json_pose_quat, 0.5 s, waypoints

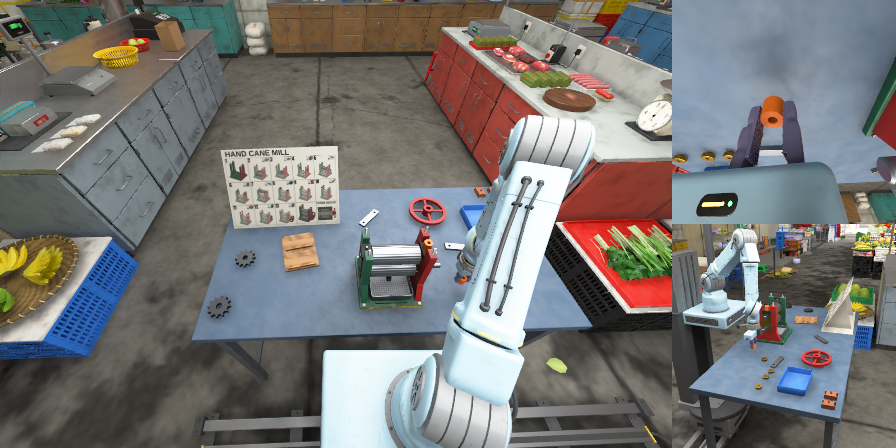R 412 -211 51, 0 -1 -100, -5 100 -1, 22. Base. Head 0 49. Camera 18 184 779, 65 0 -76, 0 -100 0
{"arm": {"position": [0.412, -0.211, 0.051], "rotation": [0.001, 0.024, -1.000, 0.003], "gripper": 0.022}, "base": [0.000, 0.000, 0.000], "head": [-0.002, 0.860]}

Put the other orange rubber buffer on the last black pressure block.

{"arm": {"position": [0.413, -0.185, 0.212], "rotation": [0.000, 0.023, -1.000, 0.004], "gripper": 0.014}}
